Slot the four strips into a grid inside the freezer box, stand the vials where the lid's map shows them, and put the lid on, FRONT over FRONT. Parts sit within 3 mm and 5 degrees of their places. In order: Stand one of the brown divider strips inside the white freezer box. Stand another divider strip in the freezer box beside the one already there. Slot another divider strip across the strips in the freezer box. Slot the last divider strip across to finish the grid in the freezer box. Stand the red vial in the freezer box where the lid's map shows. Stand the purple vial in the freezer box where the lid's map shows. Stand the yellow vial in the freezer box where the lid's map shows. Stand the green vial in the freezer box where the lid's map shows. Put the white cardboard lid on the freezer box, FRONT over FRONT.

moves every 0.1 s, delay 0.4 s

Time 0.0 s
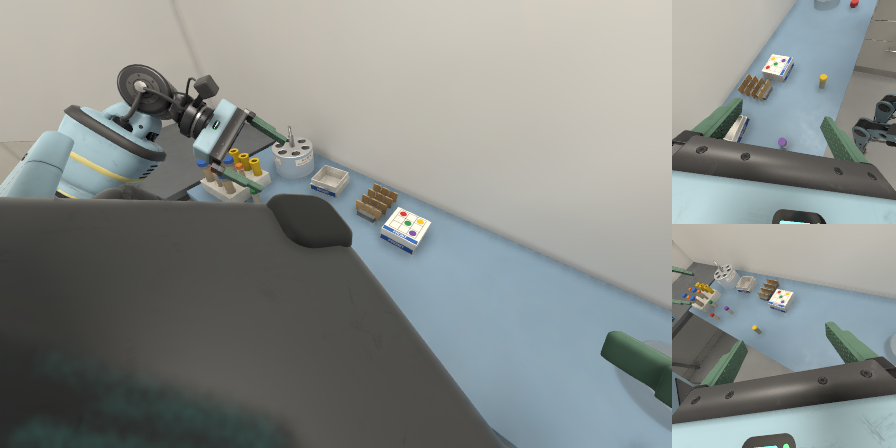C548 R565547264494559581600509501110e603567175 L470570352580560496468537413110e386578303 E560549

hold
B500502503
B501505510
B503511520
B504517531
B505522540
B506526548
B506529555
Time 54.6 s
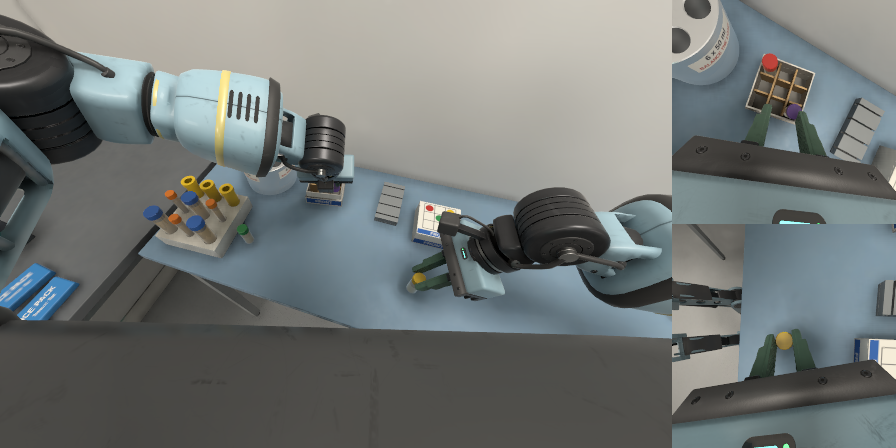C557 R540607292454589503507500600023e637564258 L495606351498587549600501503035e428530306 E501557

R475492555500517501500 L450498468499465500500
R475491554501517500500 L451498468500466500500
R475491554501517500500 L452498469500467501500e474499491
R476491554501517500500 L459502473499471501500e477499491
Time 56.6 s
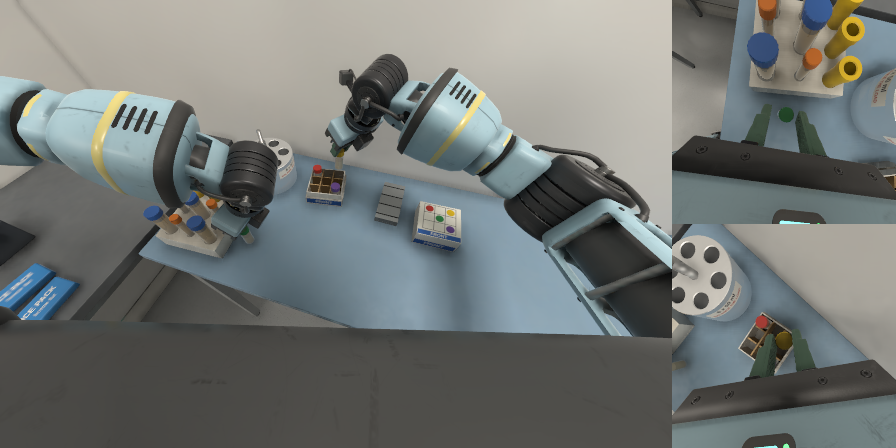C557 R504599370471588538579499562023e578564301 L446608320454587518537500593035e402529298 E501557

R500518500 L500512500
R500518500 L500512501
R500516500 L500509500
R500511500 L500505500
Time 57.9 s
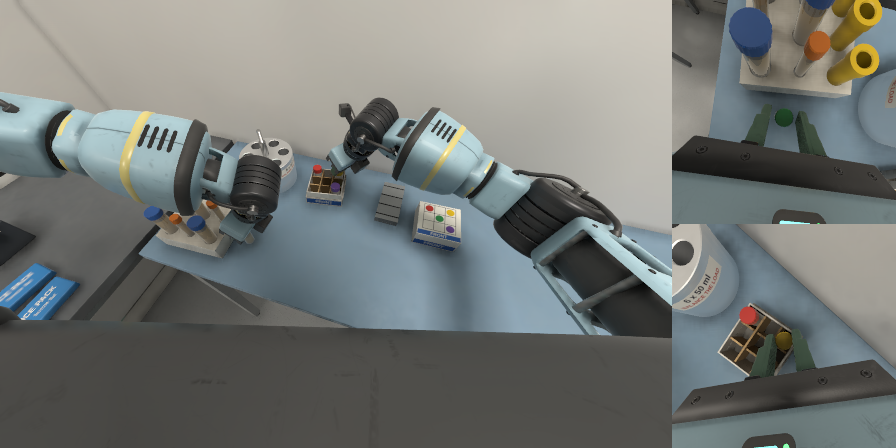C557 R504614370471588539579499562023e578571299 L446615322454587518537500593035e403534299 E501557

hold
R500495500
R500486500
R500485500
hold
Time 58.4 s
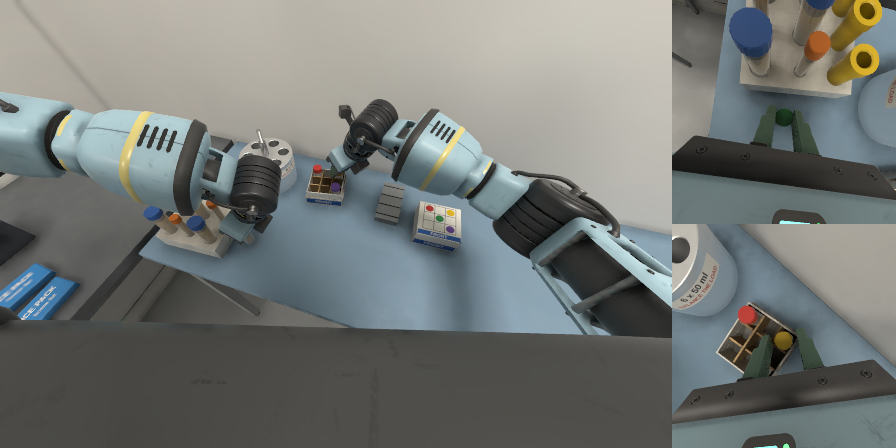C557 R504615370471588538579499562035e578571299 L446615322454587518537500593023e403533299 E501557

R501499500
hold
hold
R503496498501502500540 L501494500
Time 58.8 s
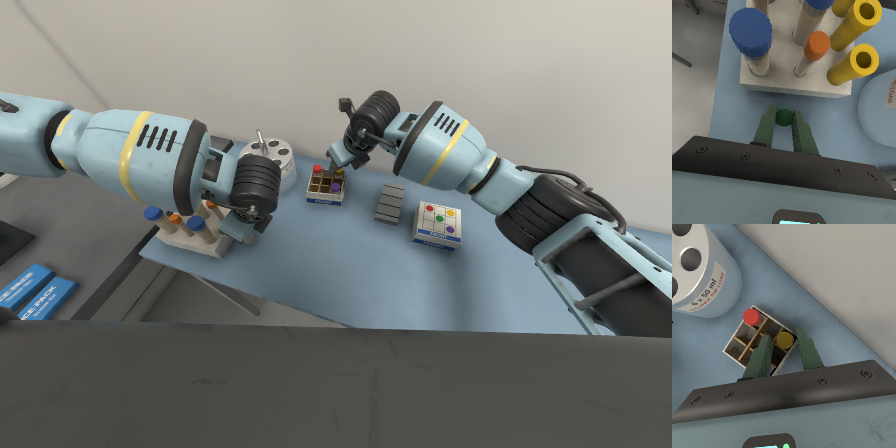C557 R504611370471588538579499562035e578569299 L446615322454587518537500593023e403533299 E501557

R509493495501504500540 L502488502500502500500
R523493487500510500540 L510482510500508500500
R537495479500516500540 L520480518500515500500
R547498474500519501540e544503485 L531482527500524500500e517486505
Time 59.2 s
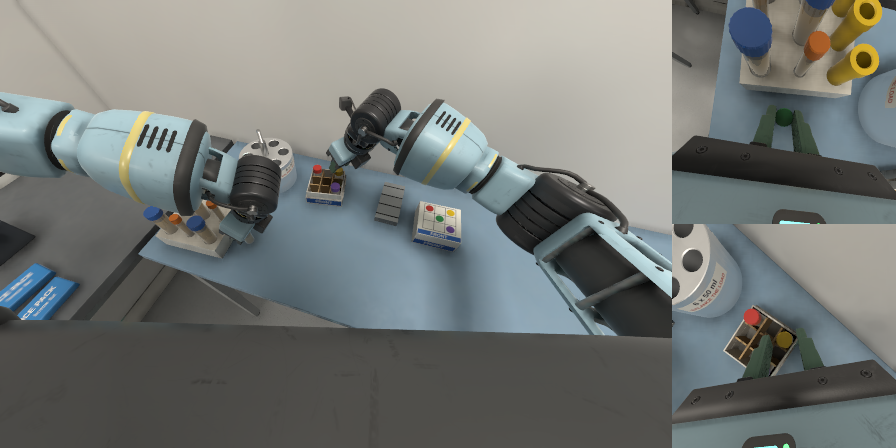C557 R504610370471588538579499562035e578569299 L446615322454587518537500593023e403533299 E501557

R551501472500521501527 L538485534501530499500e520488506
R552502470500522500500 L541487537501533499500e519492506
R551501470500522500500 L542487537501533499500e517495505
R552502470500522500500 L542487537501533500500e516497505
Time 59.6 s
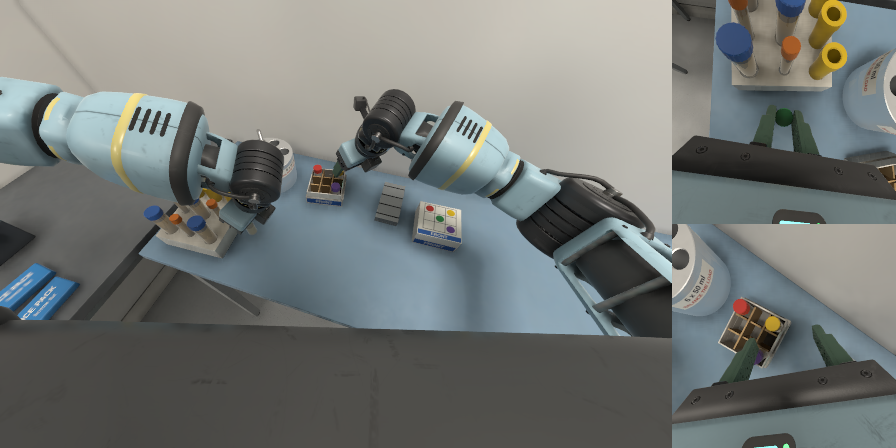C557 R516607363478587544589499546091e593570295 L452607327458587525552500586023e407528300 E502557

R553503469500522500500 L543488536501534500500e515499505
R553502469500522500500 L543488536500534499500e514501505
R551502470500522500500 L542488534500532499500e514502504
R542505475499519500500 L536493529501528499500e513505504
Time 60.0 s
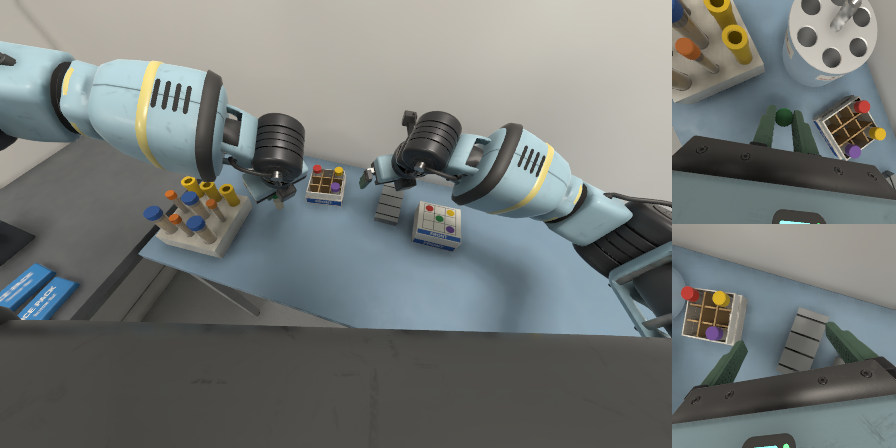C557 R536608352491587549598499519110e607571288 L468602341473587541583499556023e413526302 E501557

R532508481499514500500 L529498523501522499500e512507504
R518510489500508500500 L517504514500513499500e508507503
R507509497 L506506506500505499500
hold
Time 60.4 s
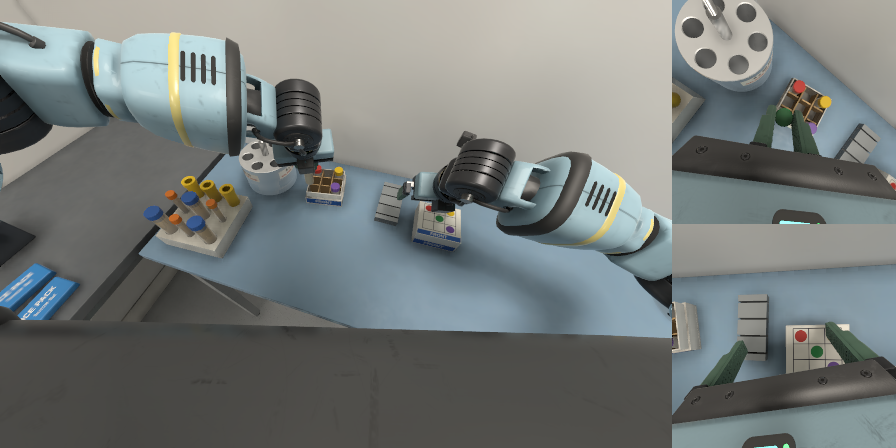C557 R558608338507586550599500486110e622571275 L486597357496587548599499510023e420526304 E501557

R499502500 L499502500
hold
hold
R498505500499500500500 L501510499
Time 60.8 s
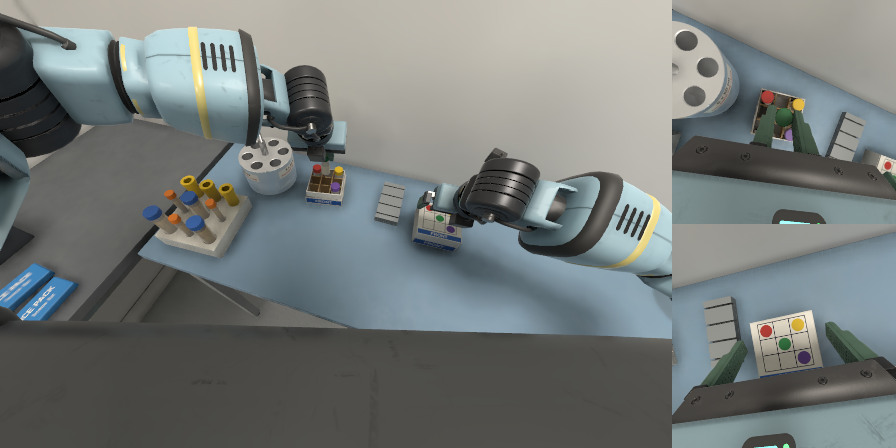C557 R568612333513586549596500473110e627572269 L495597363507587548599498488023e424528305 E501557

R497511499498501499500 L501519498
R498514499498501499500 L501519499
R499513500 L500514500
R500514500 L500515500
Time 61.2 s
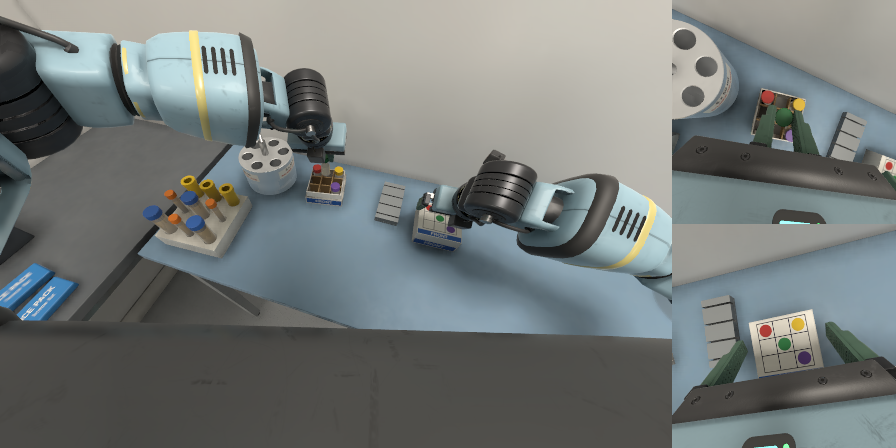C557 R567612332513586549596500473110e627572269 L494597363507587548599498488023e424528305 E501557

R500514500 L500518500
R500512500 L500518500
R500509500 L500516500
R500505500 L500512500
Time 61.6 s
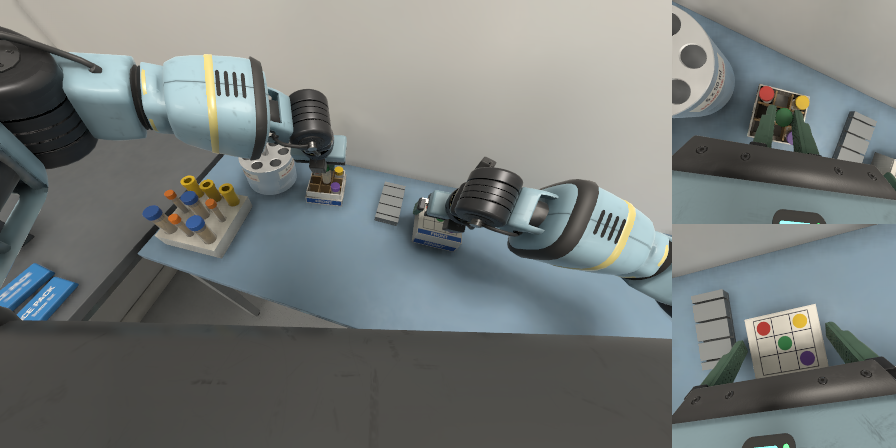C557 R566617332515587547596499472110e625574269 L495605363507587548599498488023e425532305 E502557

L500507500
L500503500
L500502500500501500500
hold
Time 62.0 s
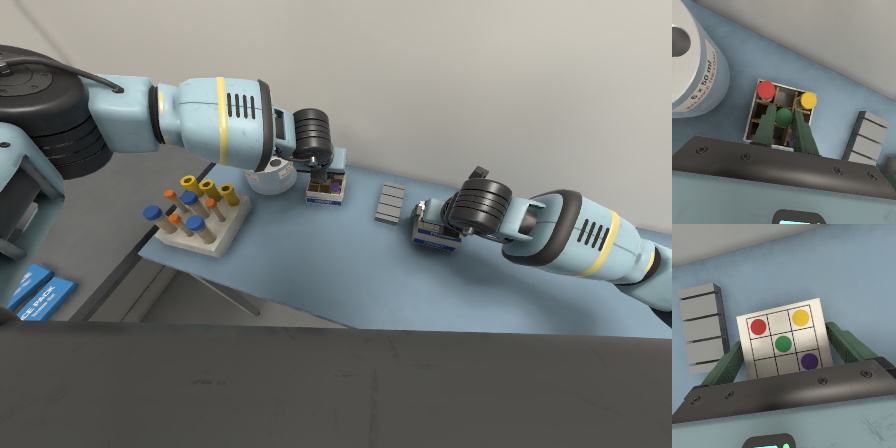C557 R566622332515587546596499472110e625576268 L495612363507587548599498488023e425537306 E501557

L500502500500500500500
hold
hold
R500500500500500500488 L500502500500500500512
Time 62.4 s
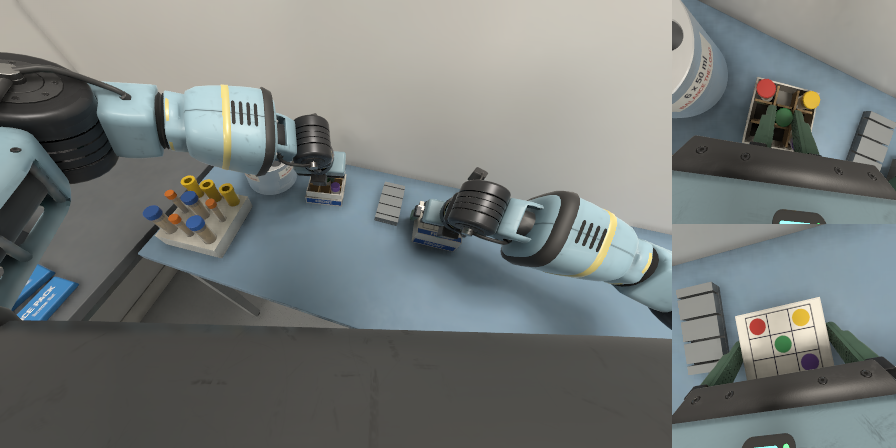C557 R566623332515587547596499472110e625576269 L495614363508587549599498488023e426538306 E501557

hold
hold
L500499500
hold
hold
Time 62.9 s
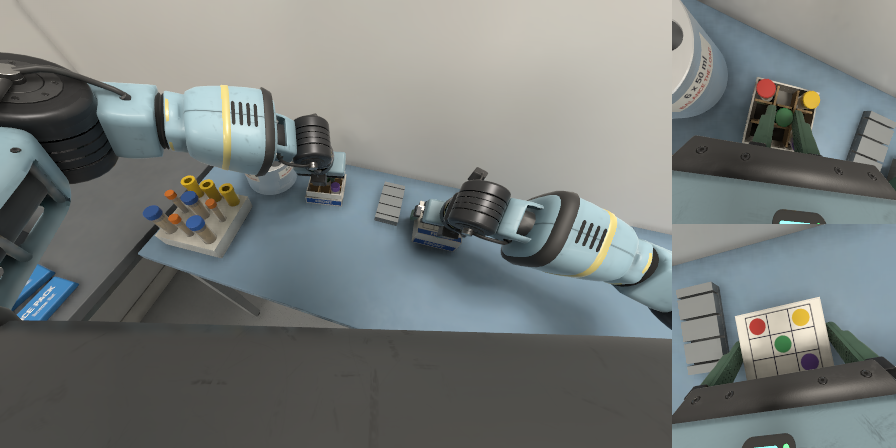C557 R566623332515587547596499472110e625576268 L495614363508587549599498488031e426538306 E501557

hold
R500493500 L500493500
R498486500 L499485500e497488498
R488480503500499500500 L494472501e491480496
R474479505 L487460502e485475494
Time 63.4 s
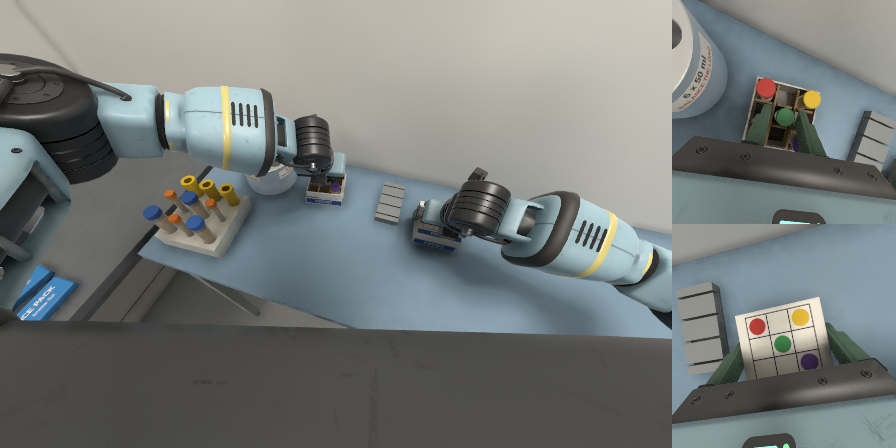C557 R566623332515587547596499472100e625576268 L495614363508587549599498488035e426538306 E501557

R459483509500498500500 L479453502e477474491
R447487512500497500500 L473449504
R442491512500496500500e454503535 L467451504
R441490512501496501500e455490535 L463454505
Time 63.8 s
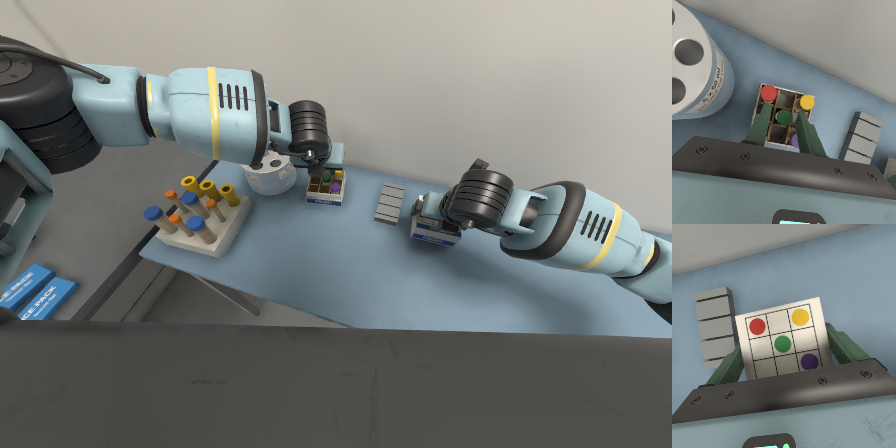C557 R563617333514587547596499473100e623575271 L493606363508587549599498488035e424534306 E501557

R441490512501497501500e454486532 L459458506500500501500
R441490513500497501500e452481529 L454464506
R441491512500496501500e450482524 L450473506
R442490513501496500500 L446484507
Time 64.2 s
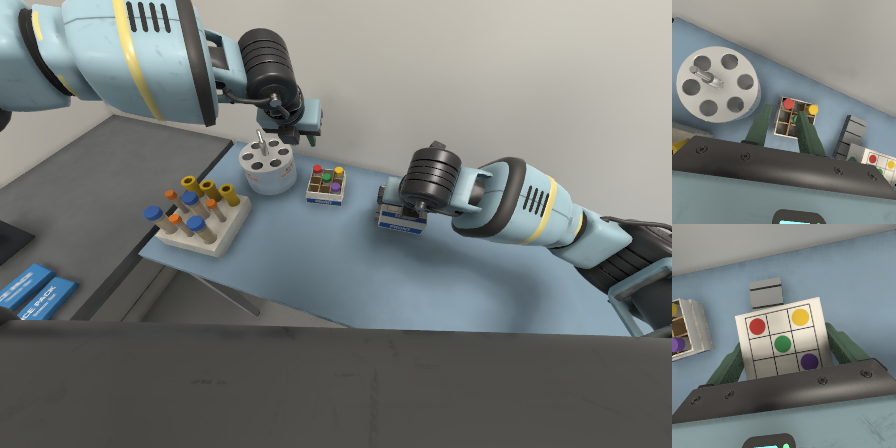C557 R537611339511587548598499478100e602575288 L478582365508587549599498488035e409521299 E501557

R444491511500497500500 L445498507500500501500
R449493510500497501500 L445510507e471511483
R465497508 L450525507e475514485
R482501504 L458534506
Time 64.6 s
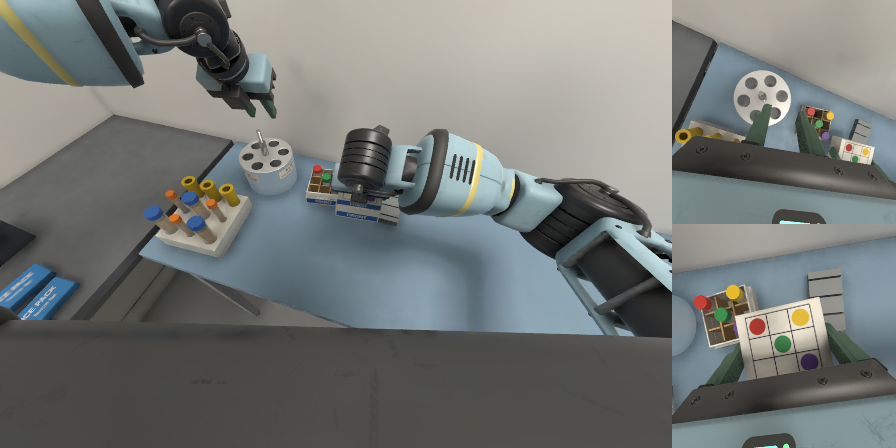C557 R514607344509587548598500482100e586569298 L460570367507587549599499488035e399517293 E501557

R493501502 L470531504500500501500
R499500501501499501500 L481521502
L490511501
hold
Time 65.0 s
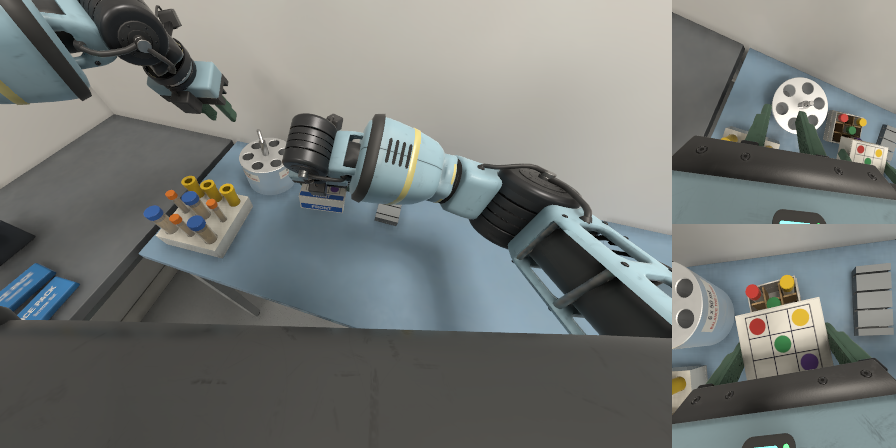C557 R496605348507587549599500485100e566566301 L438577370507587549599499488035e386522285 E502557

hold
R500500500
hold
hold
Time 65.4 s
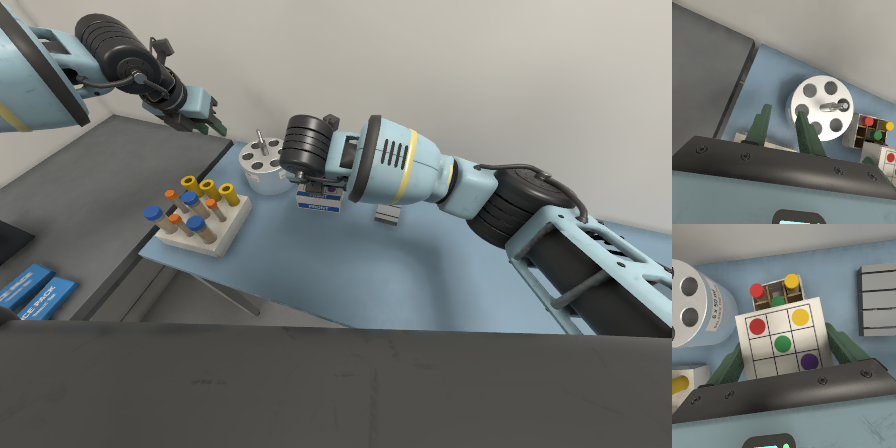C557 R495605348506587549599501486100e565567301 L430585371506587549599500487035e381527283 E501557

hold
L501500500
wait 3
R501499513499500499500
R502499527
R502499532499500499500
R502500531 L500500500
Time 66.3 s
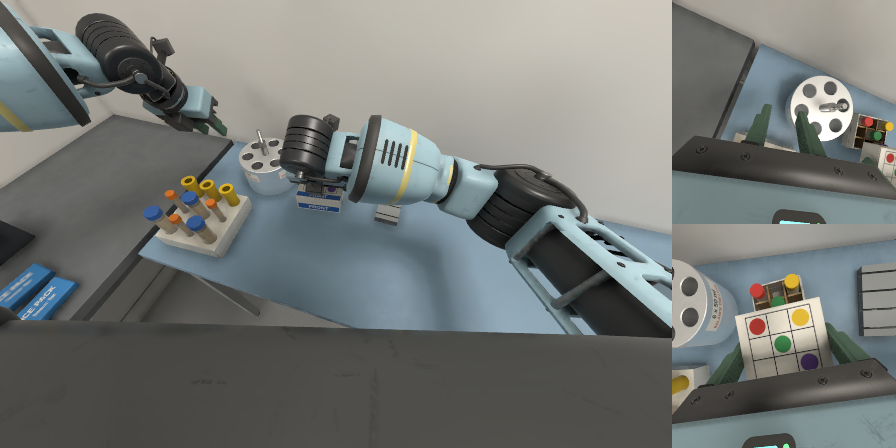C557 R495605348506587549599501486100e565567301 L430584371506587549599500488035e381527283 E501557

R502501525
R502503518500500499500
R501506510
R500510504
